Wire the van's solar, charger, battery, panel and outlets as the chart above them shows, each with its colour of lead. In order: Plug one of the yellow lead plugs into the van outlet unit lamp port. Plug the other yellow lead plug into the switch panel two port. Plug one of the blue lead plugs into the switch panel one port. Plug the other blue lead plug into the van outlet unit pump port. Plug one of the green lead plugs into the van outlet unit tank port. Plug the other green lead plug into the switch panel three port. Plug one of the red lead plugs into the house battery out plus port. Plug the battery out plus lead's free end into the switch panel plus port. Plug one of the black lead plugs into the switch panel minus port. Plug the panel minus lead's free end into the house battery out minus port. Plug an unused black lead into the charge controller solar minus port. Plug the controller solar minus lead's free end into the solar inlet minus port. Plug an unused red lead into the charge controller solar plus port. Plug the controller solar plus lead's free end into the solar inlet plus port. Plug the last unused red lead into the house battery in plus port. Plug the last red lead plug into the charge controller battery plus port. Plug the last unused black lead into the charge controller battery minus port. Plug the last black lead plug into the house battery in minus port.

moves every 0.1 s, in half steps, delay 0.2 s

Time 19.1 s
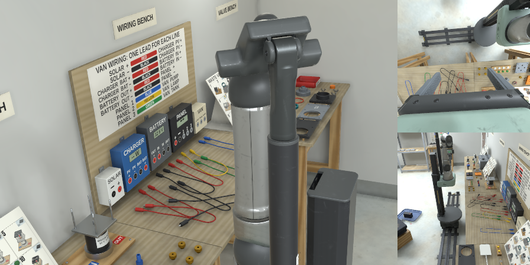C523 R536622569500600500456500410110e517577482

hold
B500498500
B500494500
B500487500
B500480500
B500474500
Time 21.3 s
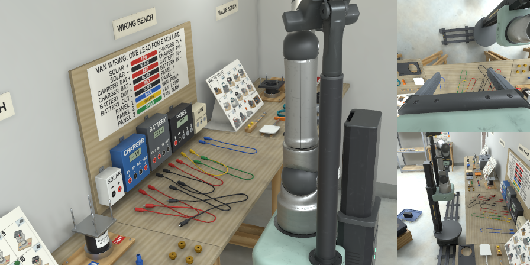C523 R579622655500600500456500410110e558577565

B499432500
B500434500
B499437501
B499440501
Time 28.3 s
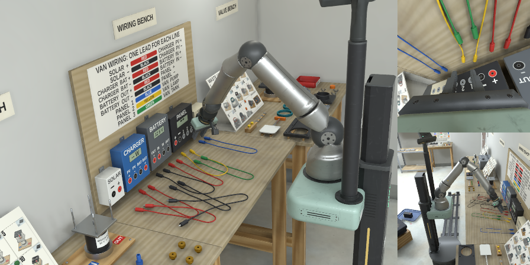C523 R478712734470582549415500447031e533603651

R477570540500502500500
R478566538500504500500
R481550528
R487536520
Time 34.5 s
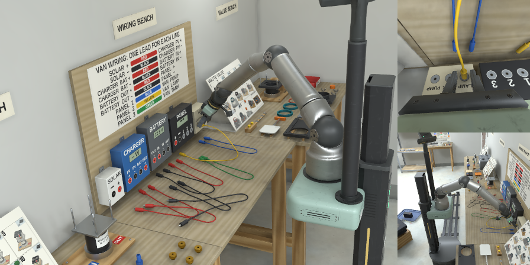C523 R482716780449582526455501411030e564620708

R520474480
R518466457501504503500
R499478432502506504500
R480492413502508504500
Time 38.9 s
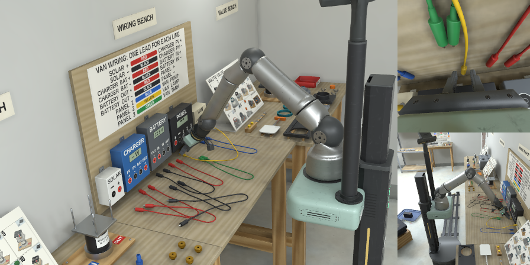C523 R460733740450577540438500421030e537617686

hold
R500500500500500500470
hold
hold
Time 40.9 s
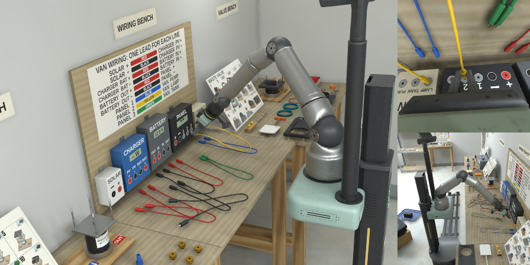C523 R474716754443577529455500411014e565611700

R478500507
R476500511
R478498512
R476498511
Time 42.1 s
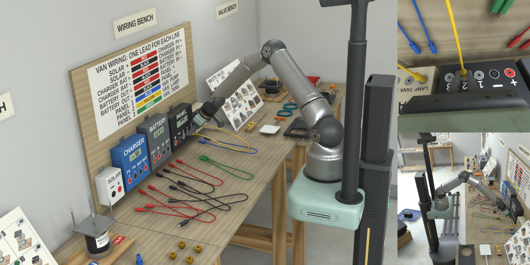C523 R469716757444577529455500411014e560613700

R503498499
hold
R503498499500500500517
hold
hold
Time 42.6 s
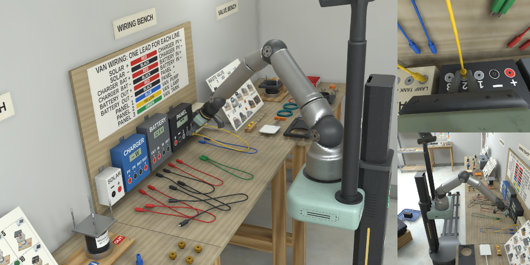C523 R469716757443577529455500411014e561613700

hold
R504498498
R516484494
R532470492500502500500
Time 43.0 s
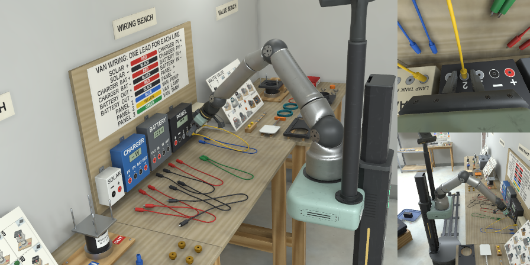C523 R470716756443577529455500411031e561613700

R554468502499506497500
R569478514497510493500
R578488527495512492500
R576498533494514494500
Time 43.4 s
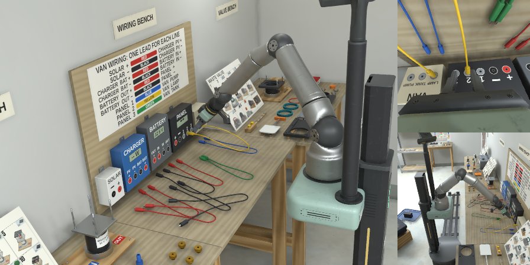C523 R479710756445578531452501412031e566607698

R562506533494512494500
R542510523496508495500
R520506510
R508502505501502498500
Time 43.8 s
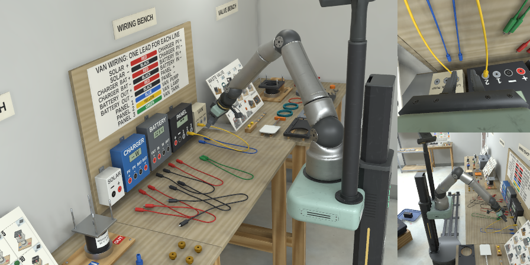C523 R494710763452581532444500417031e573604697

hold
hold
R488522507
R476544515
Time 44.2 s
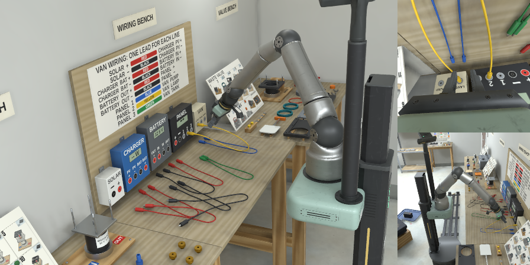C523 R495711764453582533443500418031e572604697

R464562522
R462568525
R462572525
R465566525500500500500
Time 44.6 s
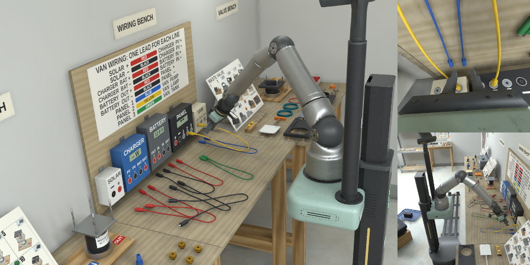C523 R490721767453582533443500418031e567610701

R472550520
R480536513
R490520505
R496506502
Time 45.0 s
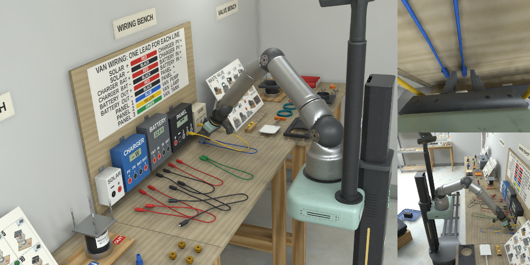C523 R483734772453582532444500417031e560623708

hold
R500500500500500500469
hold
hold
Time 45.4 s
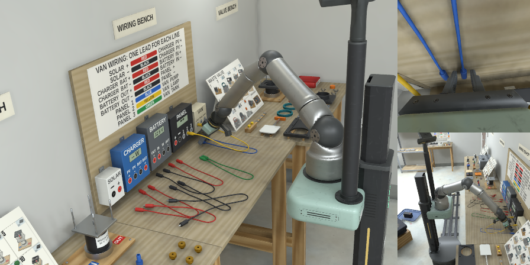C523 R482735773453582533443500418031e558626709

hold
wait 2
R510474495
R519448489
R528426483500498500500
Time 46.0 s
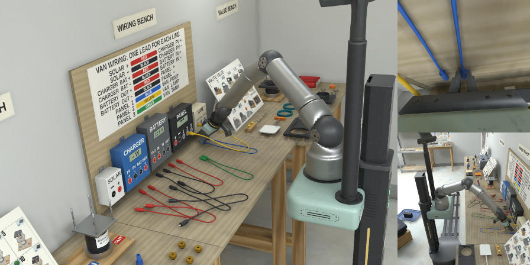C523 R482736773453582533443500418013e558626709

R529420478
R517420466500496500500
R499434450500494500500
R473460435500492500500
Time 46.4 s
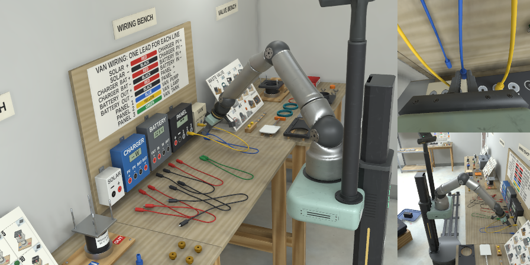C523 R488719768452582533444501417013e566610701

R451484425498490499500
R439502425498488499500
R439510432500488500500
R449520457500492500500
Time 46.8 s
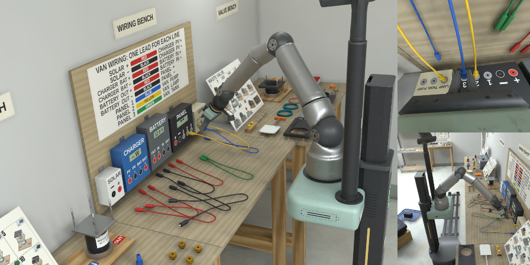C523 R482711756451582530449500414013e564605694

R459528483500496500500
R476520496
hold
hold
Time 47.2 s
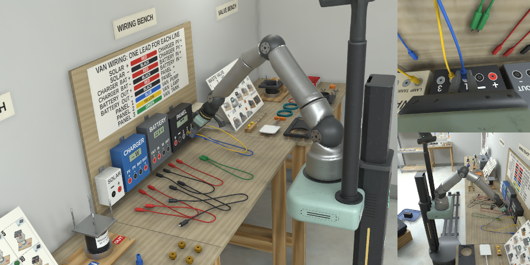C523 R471715746449582526455500411013e556607692

hold
R490500505
R482498510
R479500510
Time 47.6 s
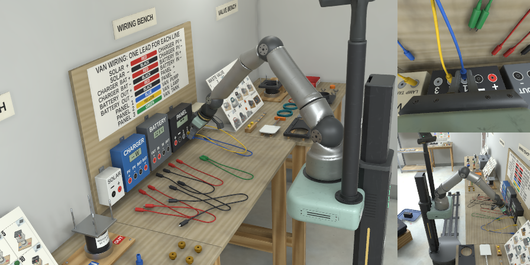C523 R470716746449582526455500411013e555608692

R481500511
R478498512
R474498514
R475498512502500504500
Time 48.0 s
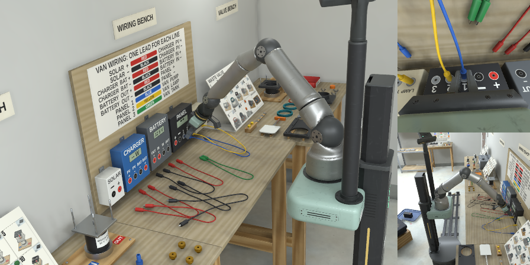C523 R466716747449582526455500411013e553610692

R482498510
hold
hold
R492498505
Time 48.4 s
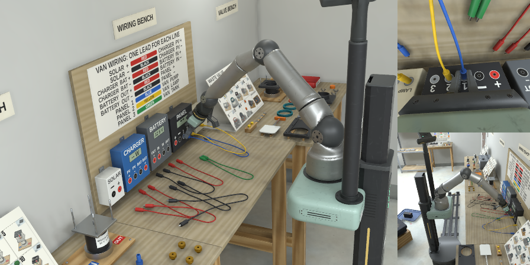C523 R465716748450583525455500411013e551611692

R502500501
R503500499
hold
hold
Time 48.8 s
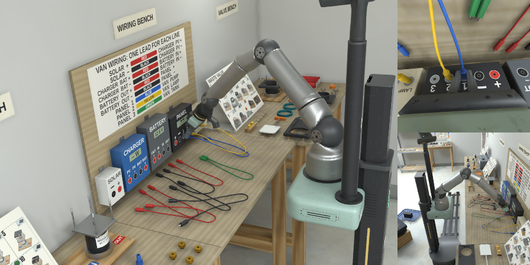C523 R465716748449582526455500411013e552611693

R504500498500500500517
hold
R503498499
hold
R510490499
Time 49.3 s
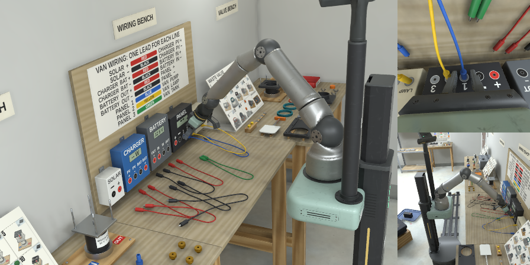C523 R466716748448582526455500411030e553610693

R526472493
R546464503500500500476
R561472528
R569486552
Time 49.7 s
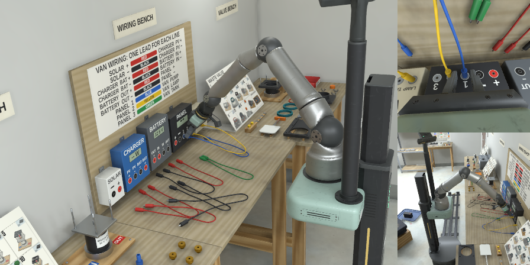C523 R468713747448582526455500411030e556608692

R569494559
R567498563500498500500e553508532
R568500564e552512534
R568502564
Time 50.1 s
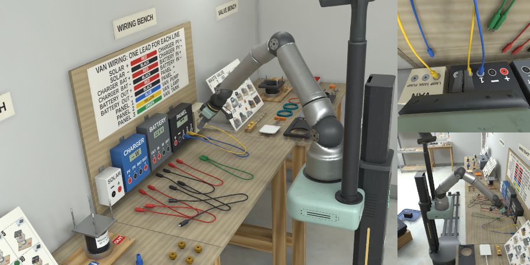C523 R482709756448582526455500411002e568605697

R569502566
R560504558500498500500
R544508546
R527508527
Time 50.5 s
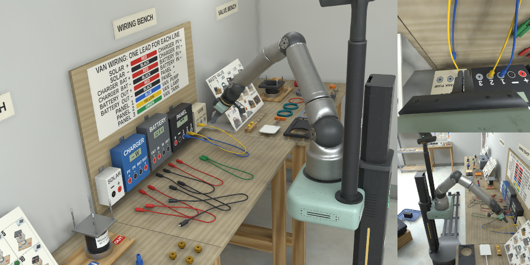C523 R499710772448582525456500410002e582610705

R511504512
hold
hold
hold
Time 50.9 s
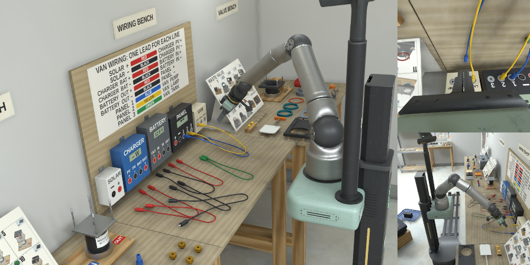C523 R504711777448582525457500410002e585611708

hold
R484524506
R469552515
R457572522
R453576522
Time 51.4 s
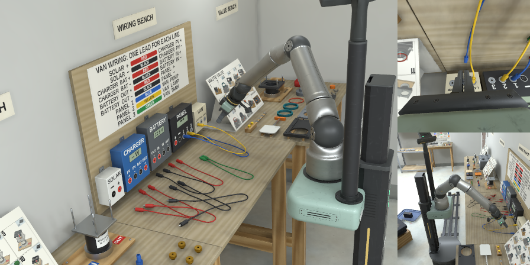C523 R502714778448582525457500410002e584613709

R456566509
R464546496500500500528
R482520495
hold
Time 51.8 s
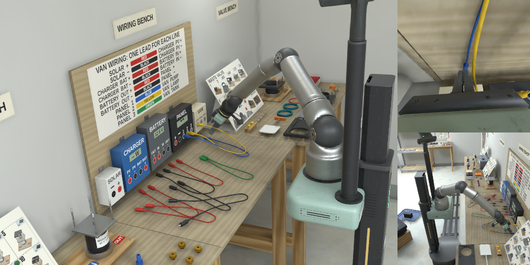C523 R492729781448582525457500410003e575626715

hold
R498500499
R494510501
R488520504
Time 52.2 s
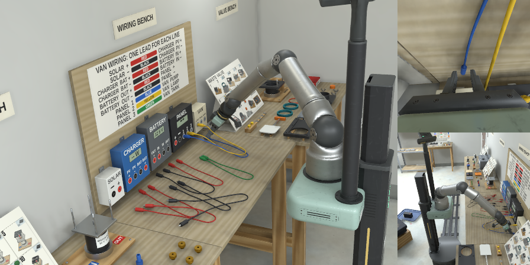C523 R491731781448582525457500410030e573628716

R487522506
R488520504
R492512505
hold
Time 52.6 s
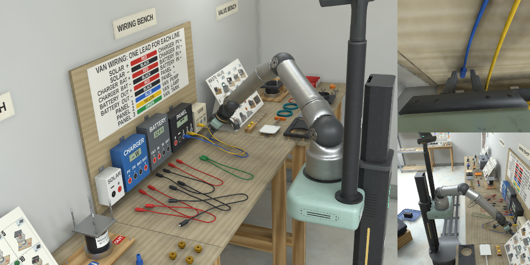C523 R489734782448582525457500410030e571631717

hold
R500500500500502500470
hold
R500500500501500498500
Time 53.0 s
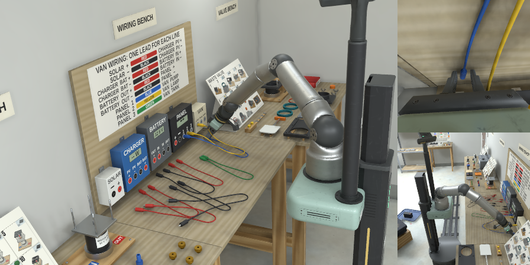C523 R488735782448582525457500410025e570632717

hold
hold
hold
R521472501
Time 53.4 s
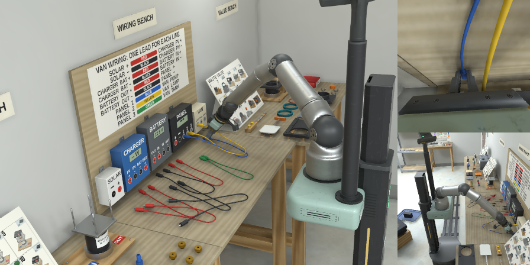C523 R488735782449582525457500410014e569632717

R538444508
R544424528500502500500
R536426547
R514440555499502502500
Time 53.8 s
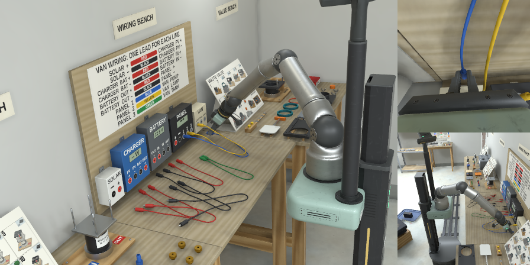C523 R494725785449582526456501410014e575625715

R493462551
R488484530
hold
hold
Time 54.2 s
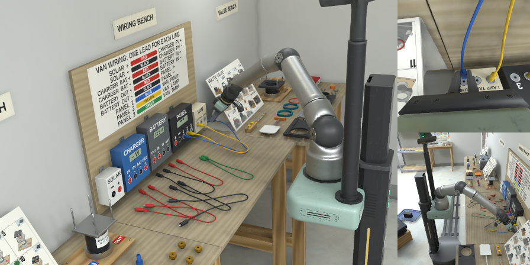C523 R495716794448582526455500411014e576626716

hold
R490500505
R480500509
R476502511
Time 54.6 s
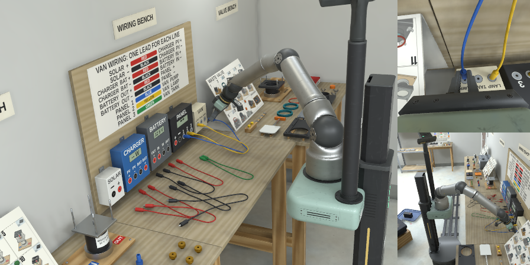C523 R495716795448582526455500411014e575627716

R481500511
R478498512
R475500512
R477500514503502502500
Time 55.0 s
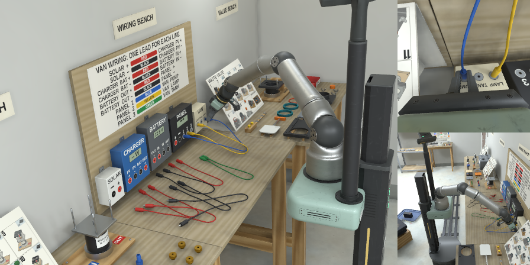C523 R492716797449582525455499411014e572630717

hold
hold
R495498504
R503498499
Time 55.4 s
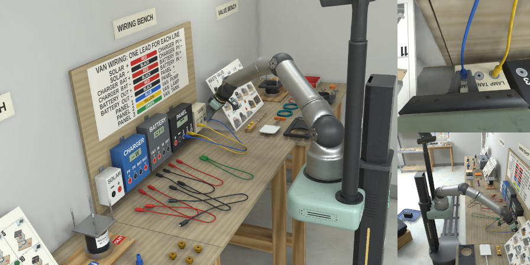C523 R490716797450583525455499411014e569631717

R506498499
hold
hold
R504498498500500500517
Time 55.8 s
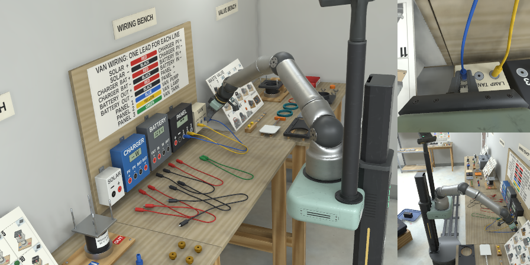C523 R490716797449582526455500411014e571630716

hold
hold
hold
R510490492
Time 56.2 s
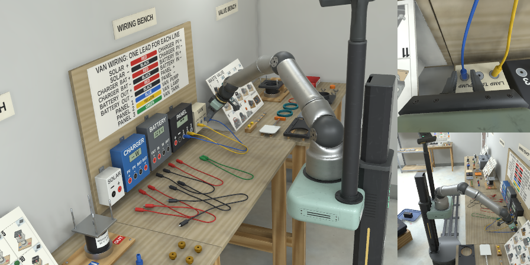C523 R491716797449582526454500411031e571630716

R525470476500502500500
R530464450500504500500
R518480421500508500500
R508496403500510500500
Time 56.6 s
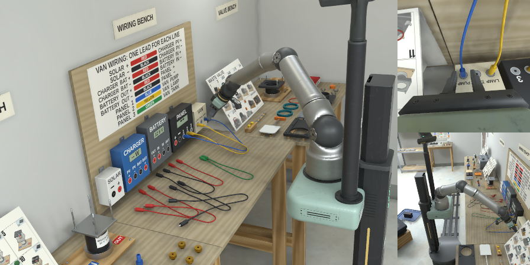C523 R495712793449582527454500411031e574625715

R504500395498510499500
R504500395498510499500
R501502396500510500500
R503502397500510500500
